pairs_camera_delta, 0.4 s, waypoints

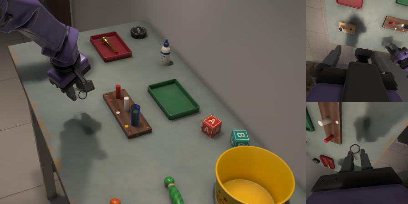R -204 -29 1060, 0 49 87, -64 67 -38, 24. L -269 -314 1094, -5 77 64, 44 59 -67, 94. Camera 762, 5 -77 -64

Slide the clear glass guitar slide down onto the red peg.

R: position x=+29 y=-36 z=-4 rotation rx=-7.1 ry=+0.7 rz=-25.2 grip=-8 | L: position x=+0 y=+0 z=+0
